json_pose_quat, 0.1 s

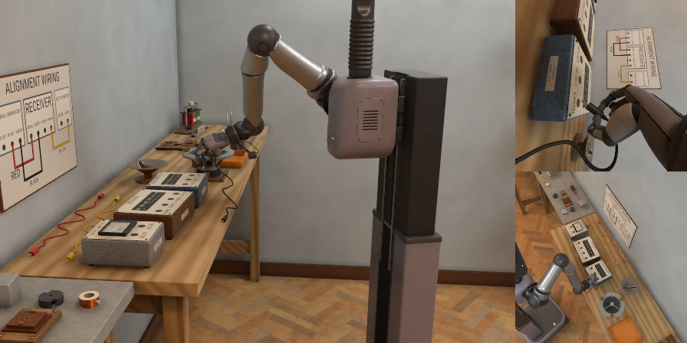R 471 -267 974, 51 -41 -76, 82 50 29, 3, tips 15 27 90, 16 48 91, 5 38 52, -9 36 47. Base. Camera 578 1500 1418, -16 -95 -26, -99 16 0
{"arm": {"position": [0.471, -0.267, 0.974], "rotation": [0.348, 0.501, 0.792, -0.037], "gripper": 0.003, "thumb": [0.015, 0.027, 0.090], "index": [0.016, 0.048, 0.091], "middle": [0.005, 0.038, 0.052], "ring": [-0.009, 0.036, 0.047]}, "base": [0.000, 0.000, 0.000]}

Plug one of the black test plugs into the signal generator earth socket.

{"arm": {"position": [0.480, -0.265, 0.980], "rotation": [0.407, 0.364, 0.836, -0.057], "gripper": 0.000, "thumb": [0.016, 0.036, 0.086], "index": [0.017, 0.039, 0.086]}}
